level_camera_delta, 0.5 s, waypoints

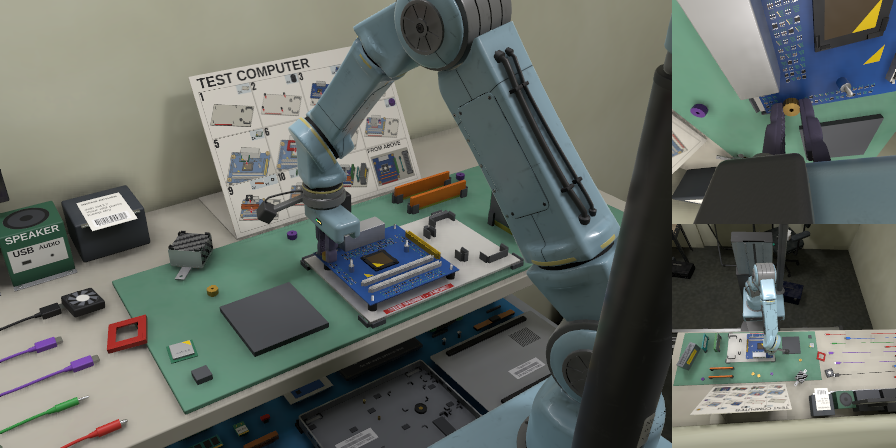R -31 575 911, 0 100 0, 51 0 -86, 16. Base. Camera 625, -1 50 86, 100 2 0

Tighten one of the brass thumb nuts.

R500500500500501500515
